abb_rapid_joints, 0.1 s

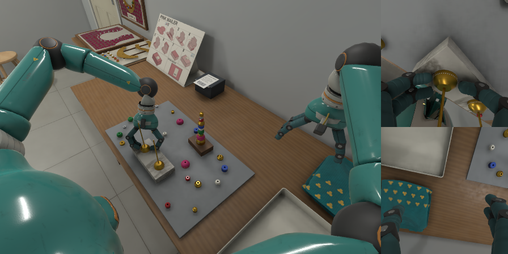R joints 117 71 -66 68 97 -107 -65, 595 -343 224, 0 1 -100, 0 100 1, 126, tips 0 -75 146, 12 74 147, -12 74 147. L joints 125 62 -107 104 -52 72 -7, 415 136 42, -40 -13 -90, 49 -86 -9, 36, tips 0 29 130, 12 -25 131, -12 -24 131. Torso joints 387. Base. Camera 135 -301 642, 56 43 -71, 59 -80 -2
T_ROB_R: MoveAbsJ [116.7,71.4,-66.5,67.7,97.1,-107.2,-65.1], vmax, fine, tool0;
T_ROB_R: g_MoveTo 126.1;
T_ROB_R: Set_thumb [0.0,-74.9,145.6];
T_ROB_R: Set_index [11.5,73.6,146.7];
T_ROB_R: Set_middle [-11.5,73.6,146.7];
T_ROB_L: MoveAbsJ [125.3,62.5,-107.2,103.5,-51.6,71.5,-7.2], vmax, fine, tool0;
T_ROB_L: g_MoveTo 36.1;
T_ROB_L: Set_thumb [0.0,28.7,129.9];
T_ROB_L: Set_index [11.5,-25.4,130.9];
T_ROB_L: Set_middle [-11.5,-23.6,130.7];
Set_torso [386.9];
Set_base [0.0,0.0,0.0];

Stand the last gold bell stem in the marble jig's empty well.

T_ROB_L: g_MoveTo 42.2;
T_ROB_L: Set_thumb [0.0,30.1,129.9];
T_ROB_L: Set_index [11.5,-29.8,130.9];
T_ROB_L: Set_middle [-11.5,-28.3,130.6];
